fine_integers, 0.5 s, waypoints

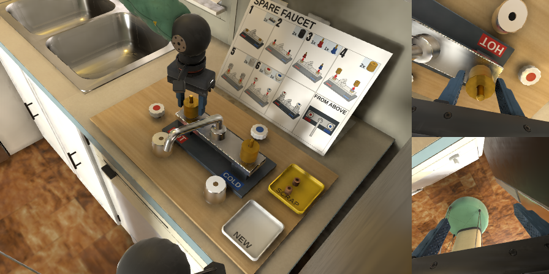R 468 -275 981, 0 0 -100, 0 -100 0, 110. L 747 118 1015, 0 0 -100, -48 88 0, 52. Base. Camera 451 -398 1575, 37 54 -75, 85 -53 3
46755,-27550,98119,31413,-1,-36,11000,74691,11812,101542,-7781,30422,-30,5229,0,0,0

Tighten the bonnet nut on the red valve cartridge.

46785,-27553,98112,31405,-1,-35,11000,74686,11822,101466,-17288,26240,-13,3129,1,0,0
